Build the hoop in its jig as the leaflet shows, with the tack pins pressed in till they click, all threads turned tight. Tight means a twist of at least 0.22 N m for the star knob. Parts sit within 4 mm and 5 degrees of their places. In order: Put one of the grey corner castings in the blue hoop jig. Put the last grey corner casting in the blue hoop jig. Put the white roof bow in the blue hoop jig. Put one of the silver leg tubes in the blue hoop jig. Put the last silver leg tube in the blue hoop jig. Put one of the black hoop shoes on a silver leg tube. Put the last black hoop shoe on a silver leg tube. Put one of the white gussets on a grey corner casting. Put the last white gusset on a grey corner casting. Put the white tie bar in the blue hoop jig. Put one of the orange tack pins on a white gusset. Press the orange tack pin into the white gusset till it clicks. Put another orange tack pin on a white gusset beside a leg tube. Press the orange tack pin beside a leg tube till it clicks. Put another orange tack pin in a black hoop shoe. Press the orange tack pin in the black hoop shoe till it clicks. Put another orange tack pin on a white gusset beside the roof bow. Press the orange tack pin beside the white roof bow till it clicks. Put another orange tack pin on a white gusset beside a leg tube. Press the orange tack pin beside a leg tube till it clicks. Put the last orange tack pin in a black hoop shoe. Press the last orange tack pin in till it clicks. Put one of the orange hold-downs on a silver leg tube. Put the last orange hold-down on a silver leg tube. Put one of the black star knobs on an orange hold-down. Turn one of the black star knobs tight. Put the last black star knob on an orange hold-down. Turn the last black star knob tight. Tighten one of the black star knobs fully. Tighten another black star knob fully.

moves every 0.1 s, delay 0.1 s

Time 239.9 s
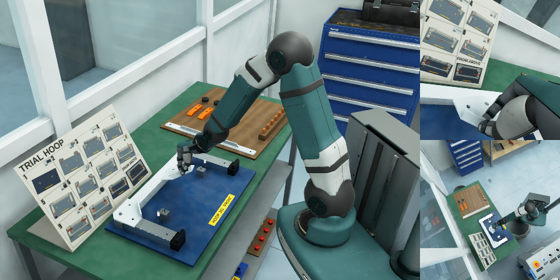C534 R476698506480597488451501587000t515540623i516553626m506545563e542576453

hold
hold
hold
hold
hold
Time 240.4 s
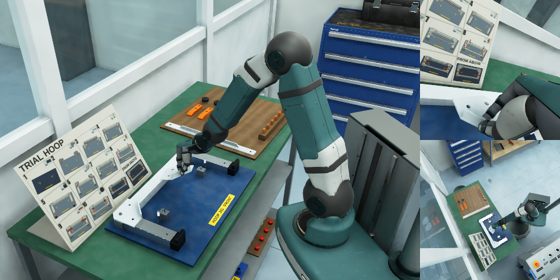C534 R475698505480597488451501587000t515540623i516553626m506545563e542577452

hold
hold
hold
R500499512502501501500
R499499526504502502500
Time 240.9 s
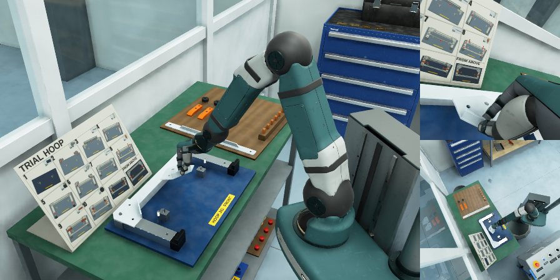C534 R476698507479597489452499588000t515540623i516553626m506545563e542577453

R500499539505503502500
R501498547506504503500
R504498550507505503500t503515494i504480490
R506498551508505503500
R509498552508505502500
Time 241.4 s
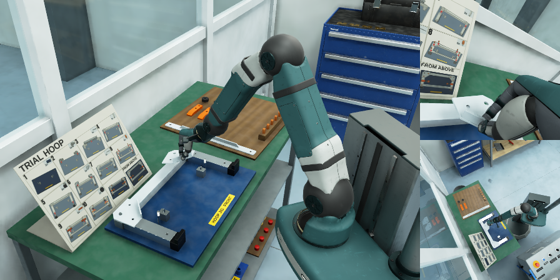C534 R475697531474597501459488590000t515539624i516553625m506545563e539582463

R511498550508505502500
R511499543507504502500
R509499533506503501500
R506499519
hold
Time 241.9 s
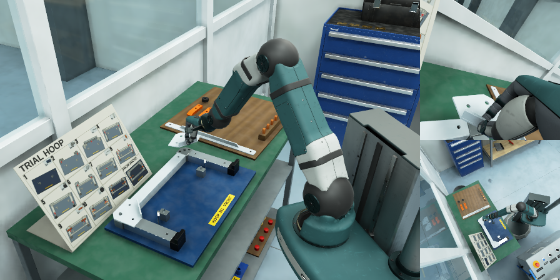C534 R479696550472595512464478591000t515539624i517552625m506545563e539587471

hold
hold
R503507500499502502500
R504515500498504504500
R504524500498504504500
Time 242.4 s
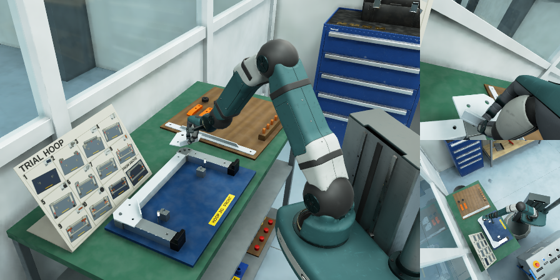C534 R480699551470595512468478592000t515539624i517552625m506545563e539588473

R503527500498503503500
R502524500
R501518500500501501500
R501511500
R500506500
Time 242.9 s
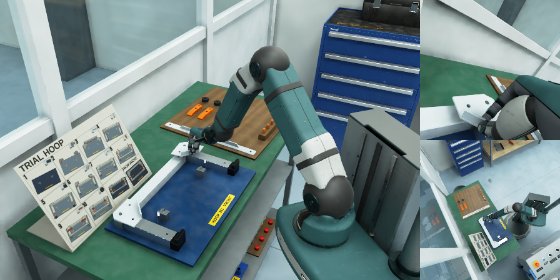C534 R480710551468594511471479593000t515539624i517552625m506545563e536594478

hold
hold
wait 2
R501500500
R500502500
R500504500499500499500
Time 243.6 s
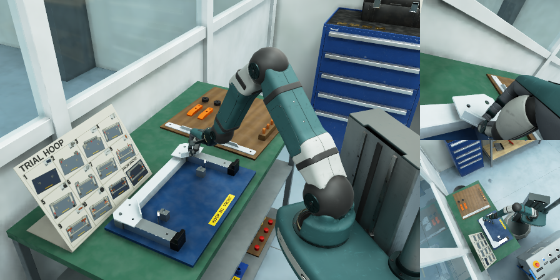C534 R481711551468594511471479593000t515539624i517552625m506545563e535595479

R500505500
R500505500500500500500
R500505500
R500505500
R500503500
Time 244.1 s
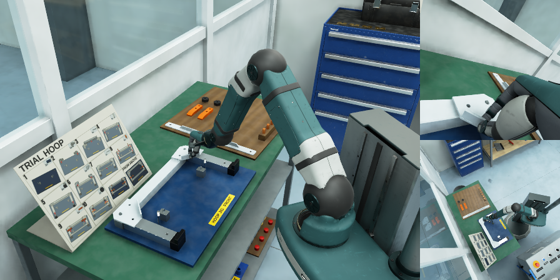C534 R481714551469594511471480594000t515539624i517552625m506545563e534597480

hold
hold
R499500499
R498500499
R497500499
R496500499
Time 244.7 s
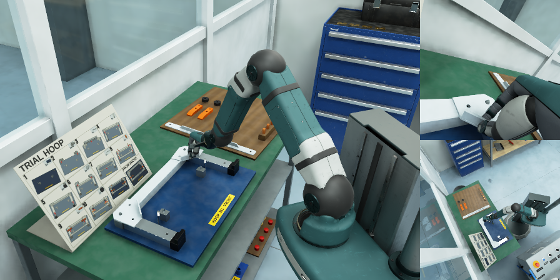C534 R480714550468594511471480594000t515539624i517552625m506545563e534597480

R496500498500500501500i504482492
hold
R498500499500500500500
hold
hold
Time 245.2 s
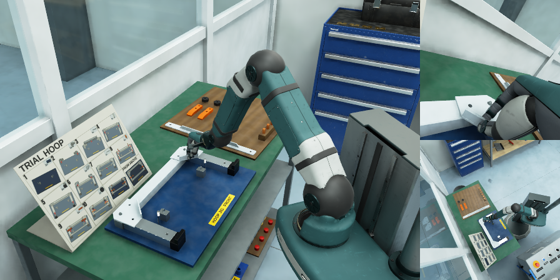C534 R479714550468594510471480594000t515539624i516553625m506545563e534597480

hold
Rt501508497i502490496
Rt499500500i500499500
Rt500498500i500502500
Rt500496500i499504500
R500501500
hold
Ri499503500m500499503
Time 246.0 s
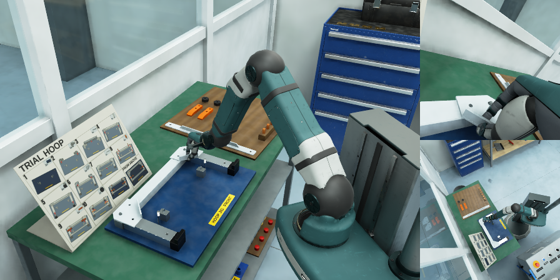C534 R479714550468594510471480593001t515535624i516557625m506545563e534597480

Ri500503500m500500504
R500495500t500499501m500497506
R500488500i500502500m500499506
R501479502499501501500m500500504
R503472507499503502500m500501504
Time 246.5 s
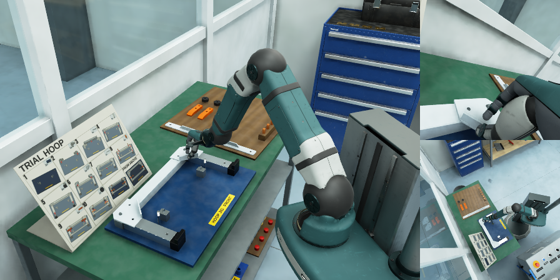C534 R479710550467594510471480594003t515534625i516560625m506543570e535594478

R507474516498507505500m500501503
R512484526498511509500
R516494533497514511500m500500502
R518500535497515512500
R520503535497515512500
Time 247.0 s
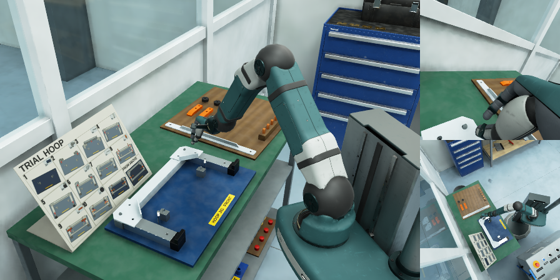C534 R483702562457590513491481598003t515534625i516560625m506544574e539593478

R521503535498515512500
R522503535498515512500
R524504535498515513500
R525504535499515513500
R526503534499514513500
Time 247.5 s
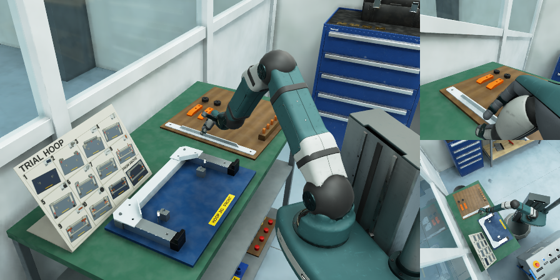C534 R494704582442578523523489597003t515534625i516560625m507543574e543601489

R528503534499514513500
R530504534499514513500
R528504531499513512500
R524503525500511510500
R517502516500507507500
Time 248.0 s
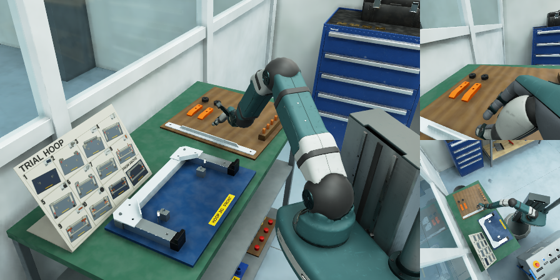C534 R505705598433566535545498589003t515534625i516560625m507543574e547608495

R509501507
R504499502501501501500
hold
R501500500500500500500
B498500504
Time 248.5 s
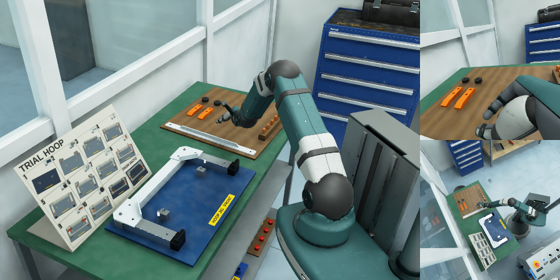C534 R509705601432562539549500587003t515534625i516560625m507543574e549610497

R500500500 B490500515
B479499531
R500499500 B469499541
B461499546
B456499554
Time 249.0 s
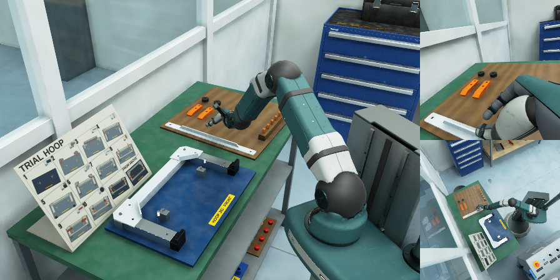C534 R497705594428563530538500592003t515534625i516560625m507543574e549610496

R499500500 B454499561
B456499561
B460499557
B466500548
R500500499 B475501535
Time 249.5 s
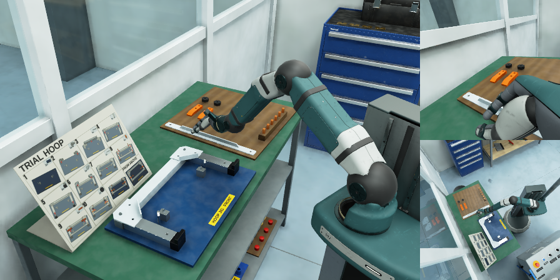C534 R481705579423563511514500599003t515534625i516560625m507543574e556610497

R501500500 B486501520
B498501508
R499500500 B513501503
B528501503
B542502505
